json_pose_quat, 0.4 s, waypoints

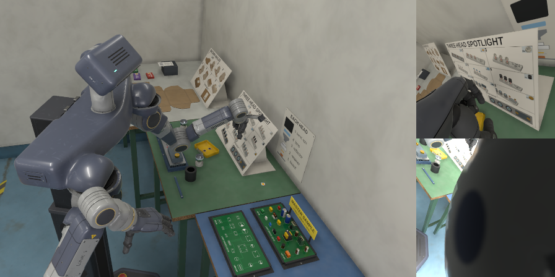R 211 -231 367, 0 0 -100, 68 73 0, 96, tips 15 -12 123, 21 106 124, 4 106 125, -13 107 122, -28 104 102. L 455 539 219, -1 0 -100, -18 -98 0, 16, tips 17 -25 107, 17 -69 108, 6 -44 74, -10 -40 66, -22 -39 59. Base. Camera 400 -781 1106, -6 82 -57, 99 12 7
{"right": {"position": [0.211, -0.231, 0.367], "rotation": [0.002, 0.365, 0.931, 0.002], "gripper": 0.096, "thumb": [0.015, -0.012, 0.123], "index": [0.021, 0.106, 0.124], "middle": [0.004, 0.106, 0.125], "ring": [-0.013, 0.107, 0.122], "little": [-0.028, 0.104, 0.102]}, "left": {"position": [0.455, 0.539, 0.219], "rotation": [0.001, 0.996, -0.090, -0.003], "gripper": 0.016, "thumb": [0.017, -0.025, 0.107], "index": [0.017, -0.069, 0.108], "middle": [0.006, -0.044, 0.074], "ring": [-0.010, -0.040, 0.066], "little": [-0.022, -0.039, 0.059]}, "base": [0.000, 0.000, 0.000]}

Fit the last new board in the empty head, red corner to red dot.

{"left": {"position": [0.566, 0.475, 0.128], "rotation": [-0.001, 0.968, -0.252, -0.001], "gripper": 0.017}}
